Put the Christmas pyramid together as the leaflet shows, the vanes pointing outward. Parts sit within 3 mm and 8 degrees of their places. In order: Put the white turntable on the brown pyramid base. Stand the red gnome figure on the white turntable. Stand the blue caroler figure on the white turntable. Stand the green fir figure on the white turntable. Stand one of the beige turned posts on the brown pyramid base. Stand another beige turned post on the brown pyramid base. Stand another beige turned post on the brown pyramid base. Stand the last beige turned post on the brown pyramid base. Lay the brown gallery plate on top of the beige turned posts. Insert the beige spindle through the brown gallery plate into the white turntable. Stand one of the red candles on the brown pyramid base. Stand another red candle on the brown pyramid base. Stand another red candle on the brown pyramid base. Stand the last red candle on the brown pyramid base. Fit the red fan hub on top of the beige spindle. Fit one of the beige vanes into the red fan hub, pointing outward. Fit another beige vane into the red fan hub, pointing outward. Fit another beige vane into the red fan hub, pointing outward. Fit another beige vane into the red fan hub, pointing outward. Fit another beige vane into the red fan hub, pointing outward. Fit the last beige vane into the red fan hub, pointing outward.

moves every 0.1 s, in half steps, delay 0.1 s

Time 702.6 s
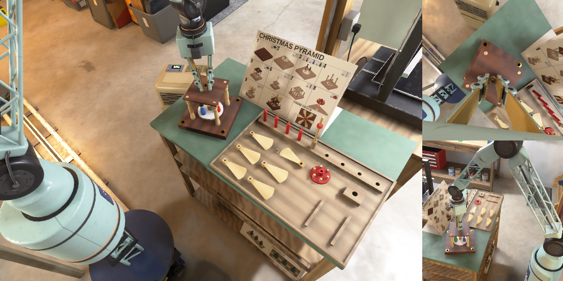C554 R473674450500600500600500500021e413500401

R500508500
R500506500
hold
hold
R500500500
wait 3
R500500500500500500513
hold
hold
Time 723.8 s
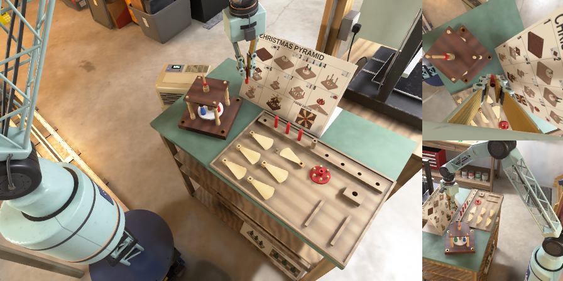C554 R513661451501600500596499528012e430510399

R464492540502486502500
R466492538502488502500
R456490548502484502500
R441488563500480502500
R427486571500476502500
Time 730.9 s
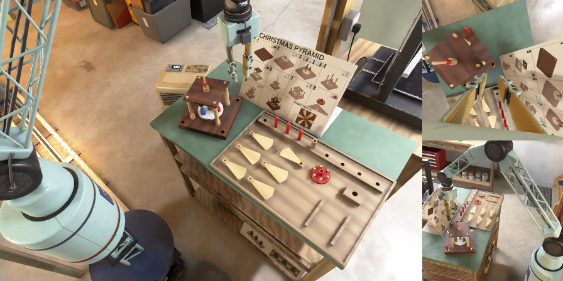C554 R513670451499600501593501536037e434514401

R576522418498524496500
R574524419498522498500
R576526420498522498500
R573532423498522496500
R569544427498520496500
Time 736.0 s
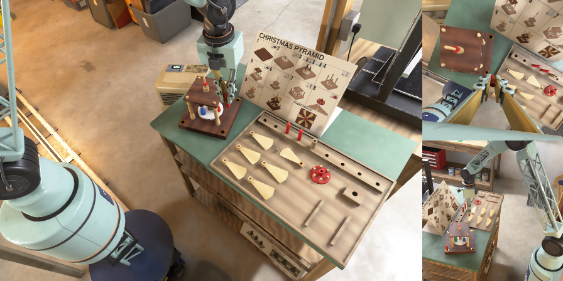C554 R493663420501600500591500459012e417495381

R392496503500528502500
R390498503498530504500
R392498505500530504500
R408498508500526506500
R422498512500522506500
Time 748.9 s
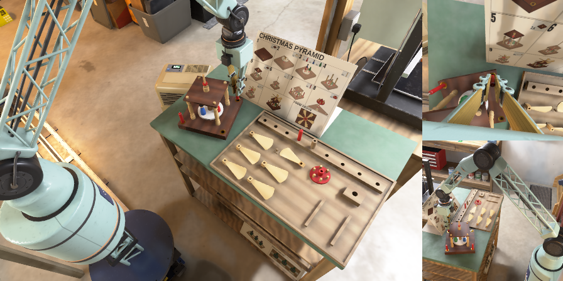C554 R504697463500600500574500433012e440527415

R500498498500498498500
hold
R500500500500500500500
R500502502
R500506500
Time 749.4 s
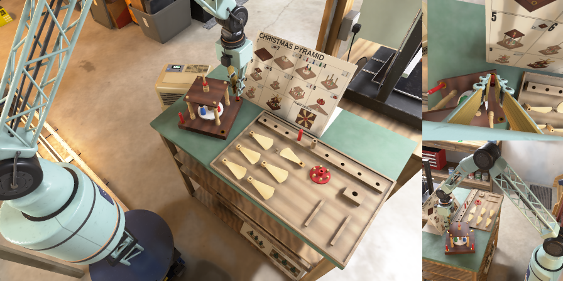C554 R504697463500600500575500434012e439526415

R500508500
R500510500
R500510500
R500510500
R500510500
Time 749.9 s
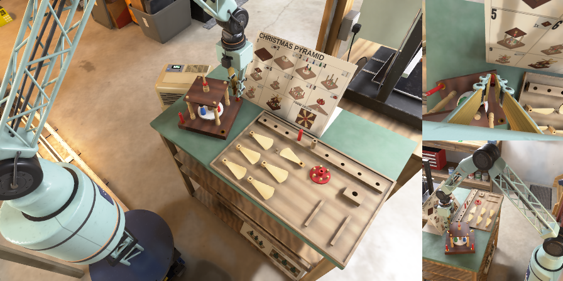C554 R504700463500600500575500433012e440528415

R500510500
R500510500
R500510500
R500512500
R500510500
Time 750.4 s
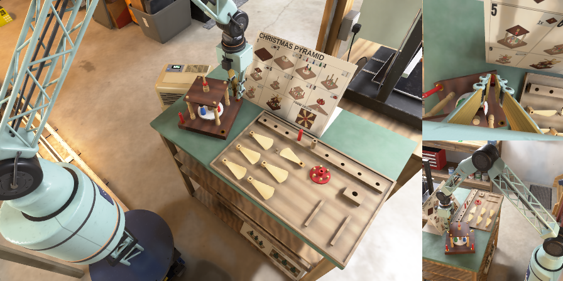C554 R504702463500600500575500433012e441529416

R500510500
R500508500
R500506500
R500502500
hold
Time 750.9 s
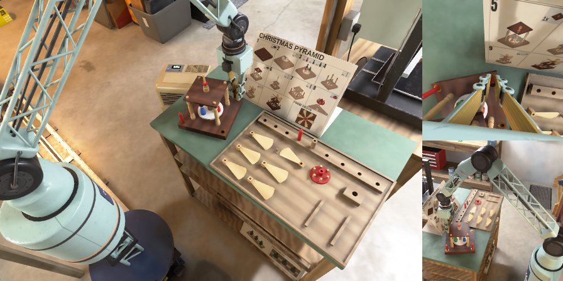C554 R504704463500600500575500433012e442530417

hold
R500502500500500500513
hold
hold
hold
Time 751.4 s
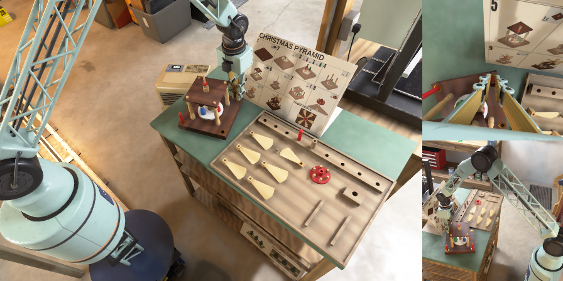C554 R504705463500600500575500433023e442530417

hold
hold
R500494500
R500480500
R500456500
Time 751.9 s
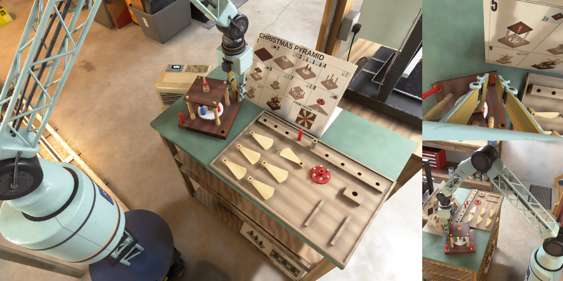C554 R504704463500600500575500433025e442530417

R500428500
R512414499498498502512
R532412497498492502500
R552434494498486502500
R562458491500484502500
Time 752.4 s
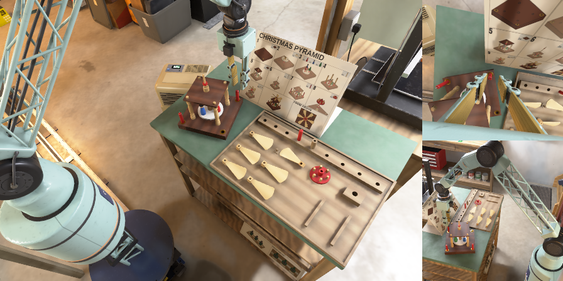C554 R509684462500600500577500436037e436522412

R562484493500486500500
R552498492500488500500
R549498480500486500500
R558498459500480498500
R565500437500476498500
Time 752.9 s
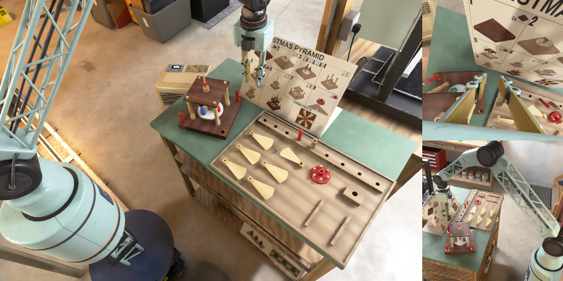C554 R525680457499600500586501450037e444526407

R568498421500472498500
R568496413500472498500
R564496409500472498500
R560496405500472498500
R560496403500472498500
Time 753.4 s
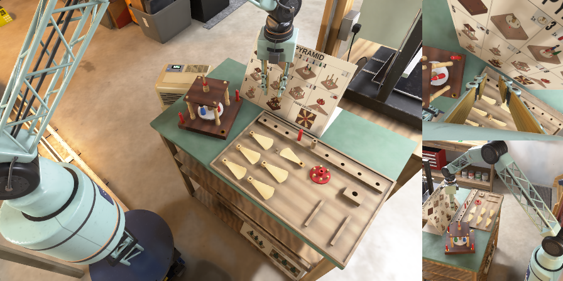C554 R541679437499600500596501471037e452528396

R558498405498472498500
R558500405498474498500
R556510405498474498500
R554520407498474498500
R543534426498480498500
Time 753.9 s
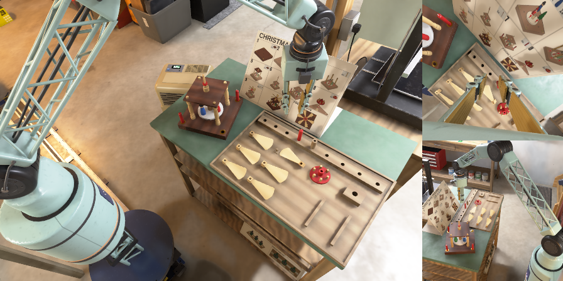C554 R556680411499600501600501497037e461531382

R530548451498486498500
R517548473
R506536490
R500520498498500496500
hold
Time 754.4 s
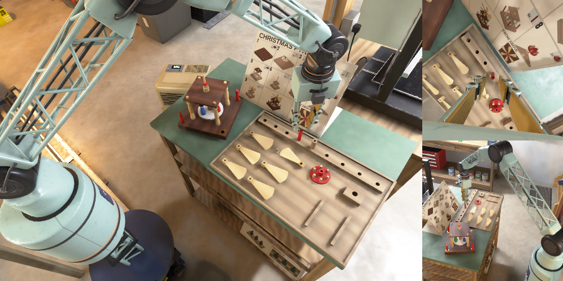C554 R561690402499600501600501506037e468538376

hold
hold
R500500500500500500500
hold
hold
R500510502
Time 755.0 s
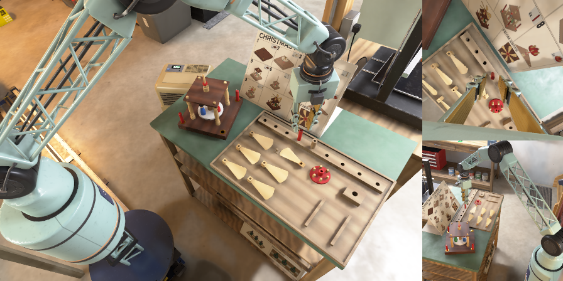C554 R561691402500600500600500506037e468538376

R500522502
R500538502
R500548500
R500550500
R500544500
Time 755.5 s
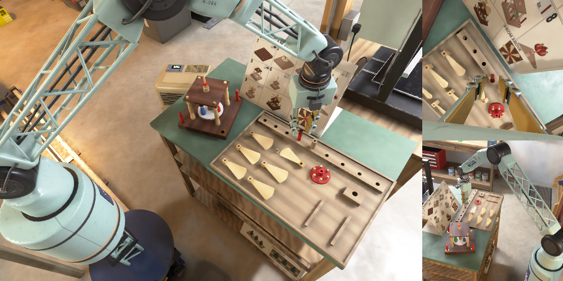C554 R561699402500600500600500506037e471542377

R500528500
R500518500
hold
hold
R498500500
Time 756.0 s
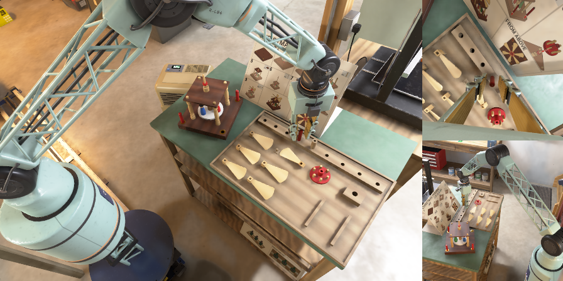C554 R562705402500600500600500506037e473546378

R498500500500500500462
R500500500
hold
hold
hold
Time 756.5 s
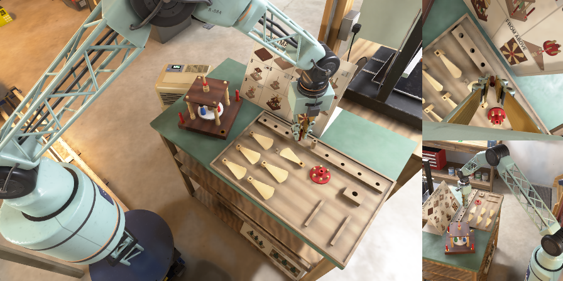C554 R561705402500600500600500506013e473546378

hold
R500498500
R500488500
R500472500
R498442498
R492418498
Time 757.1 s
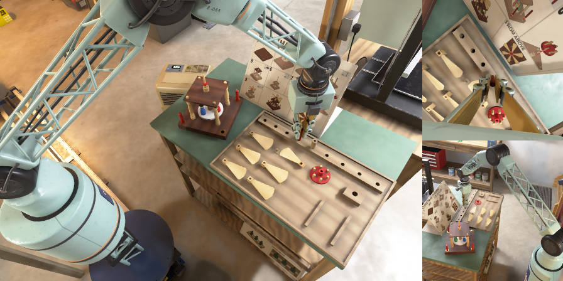C554 R561702402500600500600500506012e472544378

R476404497
R460408494500498502500
R433426489498496502500
R415446486498496504500
R413474488498496504500
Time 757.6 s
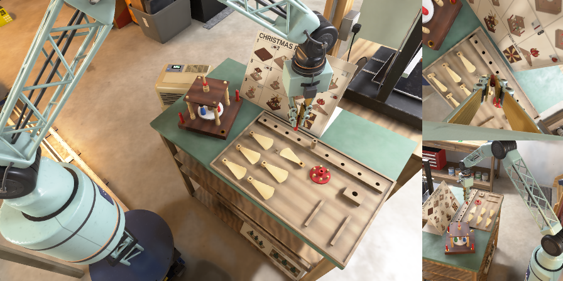C554 R551679400502600500600498507012e455522374

R423492490
R442504491500496506500
R450506492
R442508497500496504500
R424510503498496502500
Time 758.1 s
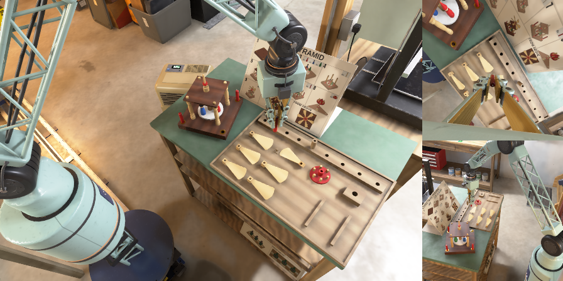C554 R535677398501600501599499510012e448515373

R407514514498496500500
R401514525498496502500
R409514534500496504500
R424510536500496504500
R441510531500496504500
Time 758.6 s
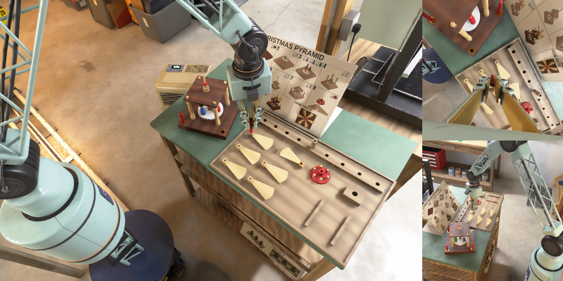C554 R512681402502600500599498514012e437507376

R455508526
R455510530502498504500
R448514536502496504500
R436528543500496502500
R432542545500496500500
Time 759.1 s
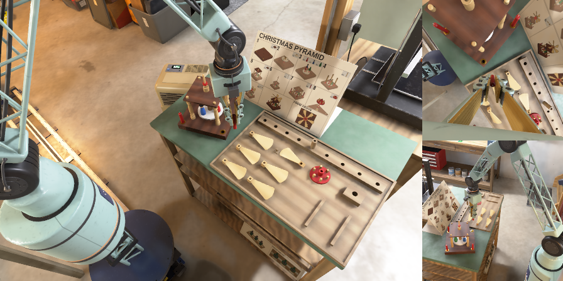C554 R497683411500600500599500517012e432505382

R446554537
R467554522502498502500
R488544509
R496528500
R500510498
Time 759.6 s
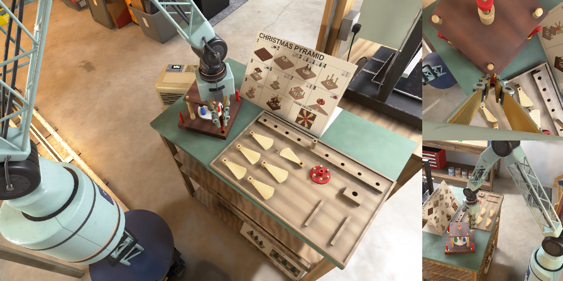C554 R486696418500600499598500519012e433509391

R500502500
hold
hold
hold
R500504500
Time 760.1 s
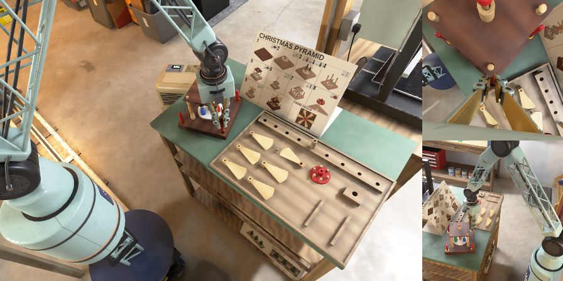C554 R486697418500600500598500519012e434510391

R500508500
R500510502
R500510502
R500510500
R500510500
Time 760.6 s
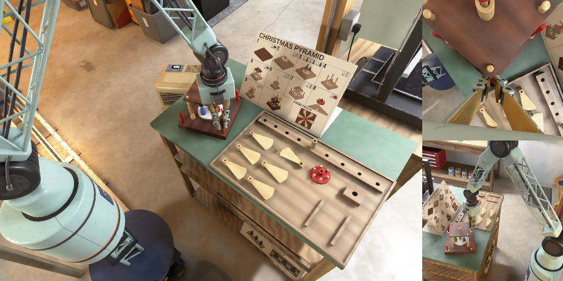C554 R486699419500600500598500519012e436511392

R500512500
R500512500
R500510500500500498500
R500508500
R500510500
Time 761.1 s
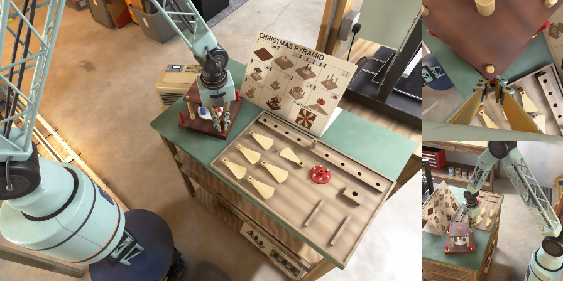C554 R486702419500600500598500519012e437513393

R500510500
R500510500
R500508500
hold
R500504500
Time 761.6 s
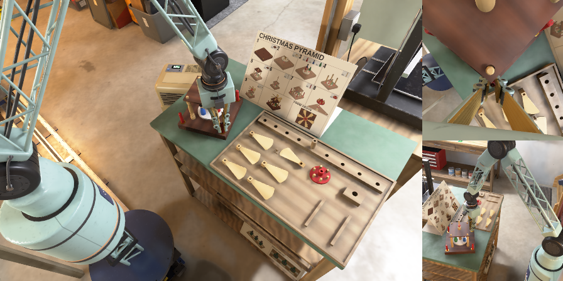C554 R486704419500600500598500519012e439514394

hold
hold
R500500500
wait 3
R500500500500500500513
hold
hold
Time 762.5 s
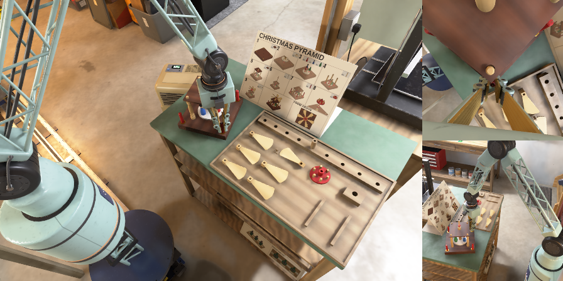C554 R486704419500600500598500519013e439514394

hold
hold
hold
R500496500
R500486500
R500468500
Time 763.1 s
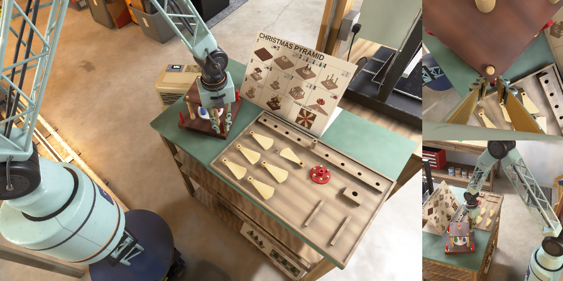C554 R486704419500600500598500519025e438514394

R500444500
R506428498500502500540
R518434489500508502540
R535452478500516502540
R556474463500528502540
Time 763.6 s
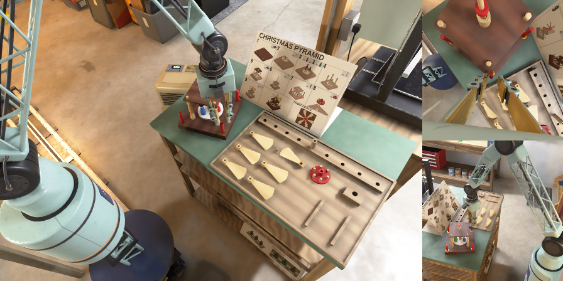C554 R488689417501600500599499515040e430506388

R570490455498534500540
R578502450498536500531
R578504450500538500500
R580504448500538498500
R580506450498538498500
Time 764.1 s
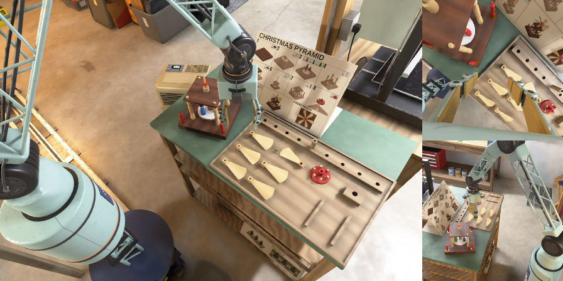C554 R507687405499600501599501483092e438509380

R578506450498538498500
R578506450498536496500
R580504450498536496500
R580504450498538496500
R578506450500538498500
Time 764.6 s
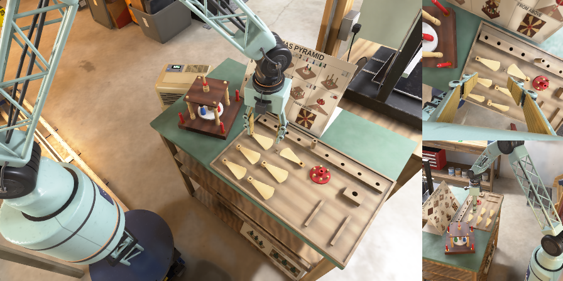C554 R528688392499600500587501451092e449516372

R578504450500536496500
R578504450498536496500
R578504450498536496500
R580506450498538496500
R578506450498538496500
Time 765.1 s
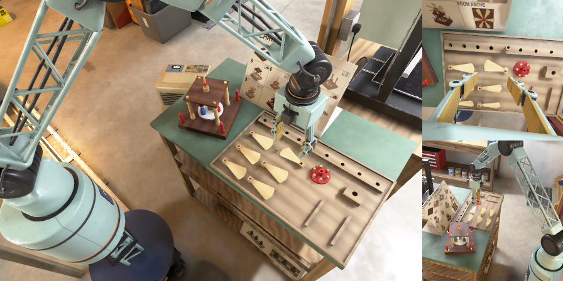C554 R548689379499600500565501424092e460525364

R578508452500536496500
R576516452500536496500
R576528452498536496500
R566540459498530496500
R547552472500520496500
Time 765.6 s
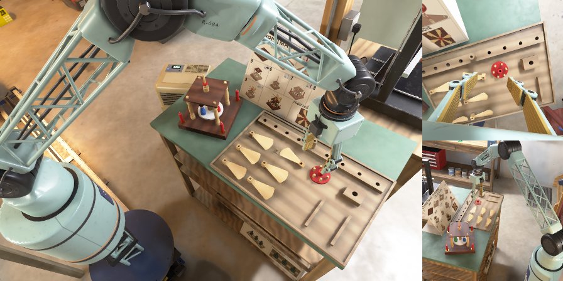C554 R568693366498600500536501407092e472539357

R525550485500512496500
R510540494
R502524500
hold
hold
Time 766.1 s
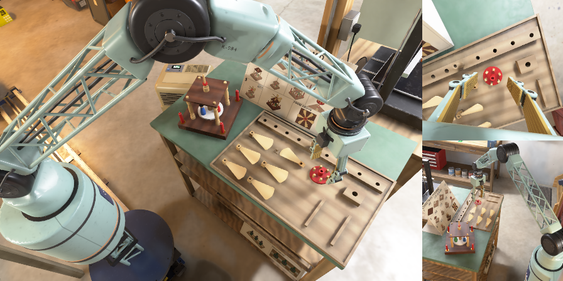C554 R573703363500600500529500404092e479548355

hold
R498512500
R500526500
R500540500
R500546500
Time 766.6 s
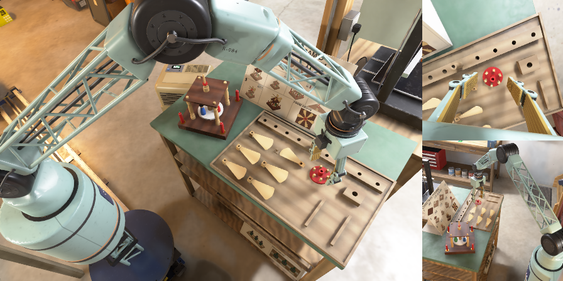C554 R573706363500600500529500404092e479549355

R500538500
R500524500
R500510500
hold
hold
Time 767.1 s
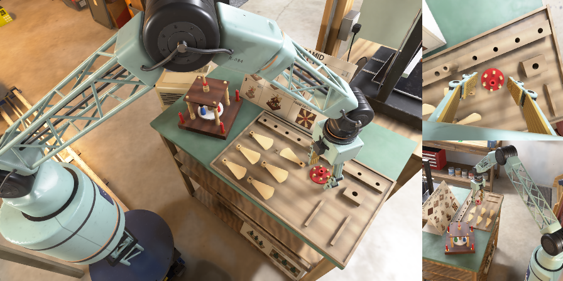C554 R573713363500600500529500404092e482554355

R500498498500500500465
hold
R500500500
hold
hold
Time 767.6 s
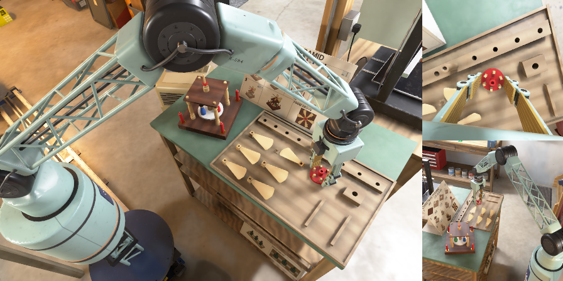C554 R573713363500600500529500404068e482554355

hold
R500498500
R500488500
R498472502
R492444506
R485422515
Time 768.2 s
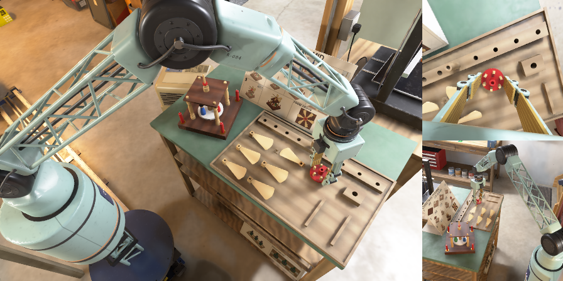C554 R573709363500600500529500404068e481552355

R469410527
R454414538498502502500
R442422549
R434430555500504504500
R431440559
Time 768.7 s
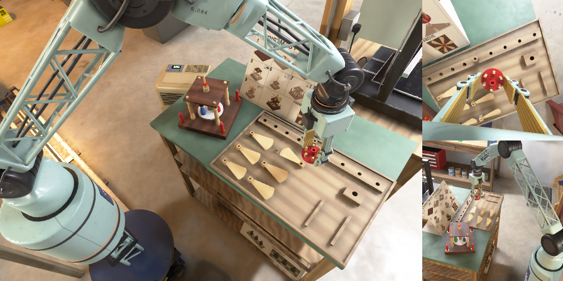C554 R560686374502600500527499404068e465530361

R427446563500502506500
R425452566500504506500
R423456568500504504500
R421460568500504504500
R421462568
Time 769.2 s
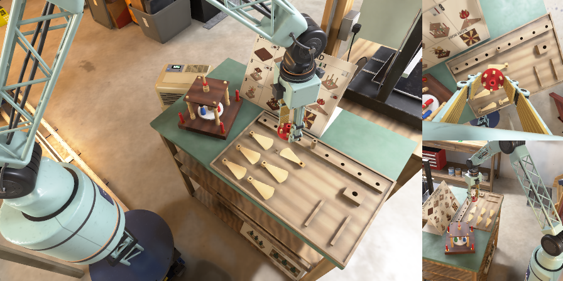C554 R543674390502600499524499403068e452518368

R421466568502504506500
R419468570502504506500
R419468570
R421468570500502504500
R419468570500504504500
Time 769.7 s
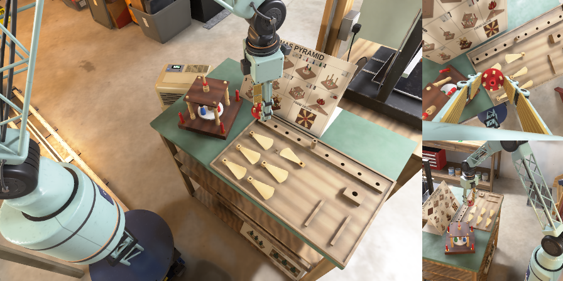C554 R522665408502600500521499402068e436506376

R419468570502504504500
R419468570502504504500
R421468568
R421468570500504504500
R421468570
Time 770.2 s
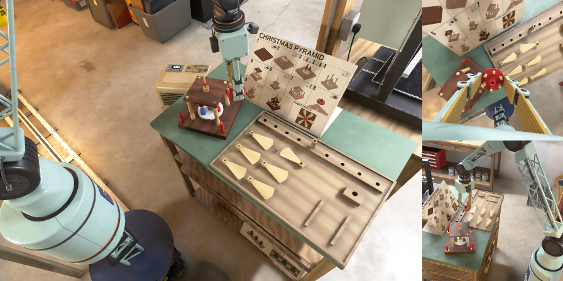C554 R499655427502600499517499401068e417496384

R419468570502504504500
R419470570502504504500
R423472568
R427482563502502506500
R442500551502504506500
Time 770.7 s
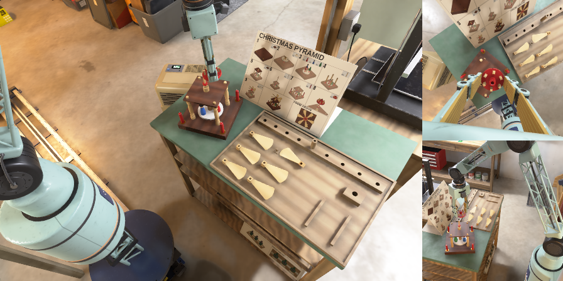C554 R480648444502600499514499401068e405491388

R460518536
R481528521
R492524508
R500514500
hold
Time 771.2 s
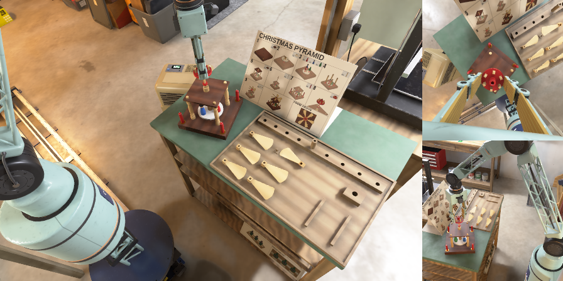C554 R473653450500600500513500401068e403492393

hold
hold
hold
R500504502
R500508500
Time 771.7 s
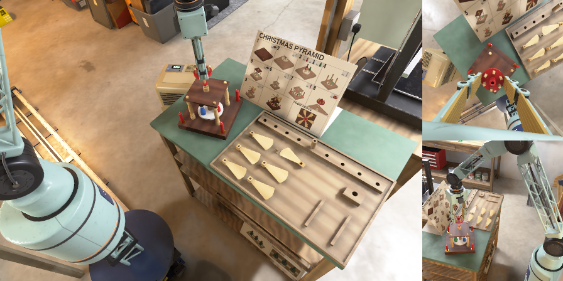C554 R473653450500600500513500401068e403492393

R500512500
R500512500
R500510500
R500510500
R500510500
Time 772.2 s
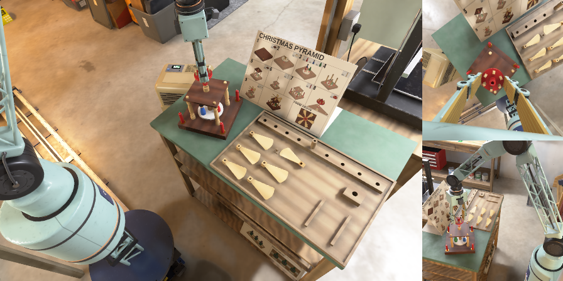C554 R473656450499600500513500401068e405493394

R500512500
R500512500
R500510500
R500510500
R500510500
